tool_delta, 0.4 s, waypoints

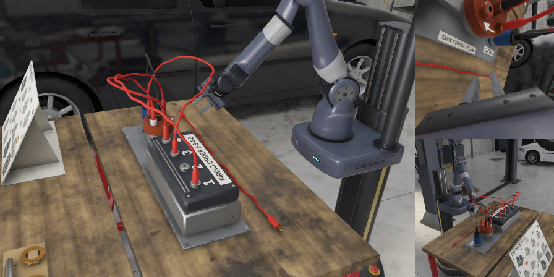R -11 636 1387, -53 73 43, -69 -67 29, 26. Base. Camera 779, 2 49 87, 100 -3 0

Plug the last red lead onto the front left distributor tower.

R457522554507485452500
